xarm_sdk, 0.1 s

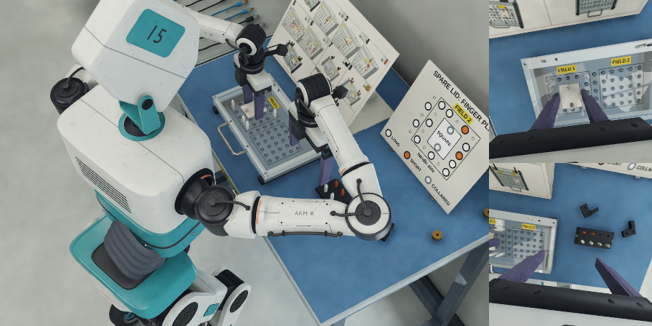R 355 -249 130, 0 -1 -100, -36 -93 1, 128. L 448 16 48, 0 0 -100, -36 -93 0, 54. Base. Camera -398 -762 1402, 41 40 -82, 66 -75 -4
right.set_servo_cartesian([354.5, -249.5, 130.2, 179.7, -0.2, -21.0])
right.set_gripper_position(850)
left.set_servo_cartesian([447.9, 15.8, 47.8, 180.0, 0.2, -21.2])
left.set_gripper_position(361)
base.move(0.0, 0.0, 0.0)

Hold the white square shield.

right.set_servo_cartesian([354.4, -249.7, 130.4, 179.7, -0.2, -21.0])
left.set_servo_cartesian([447.8, 15.8, 48.1, 180.0, 0.2, -21.2])
left.set_gripper_position(96)
